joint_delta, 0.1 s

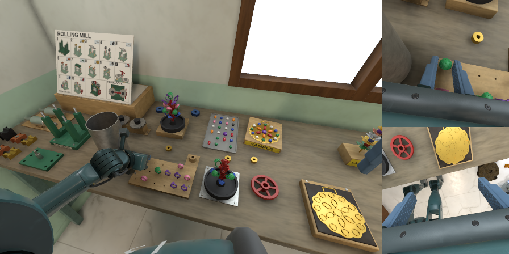R joints -26 123 34 117 -62 80 -138, 377 -299 287, 0 0 -100, 0 -100 0, 110. L joints -7 45 -13 122 -164 61 -143, 449 305 41, 70 2 -72, 2 -100 0, 26. Torso joints 461. Base. Head 16 41. Camera 110 23 546, 72 20 -66, 27 -96 0

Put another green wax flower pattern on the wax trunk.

L502499497500499501501495 B500500500
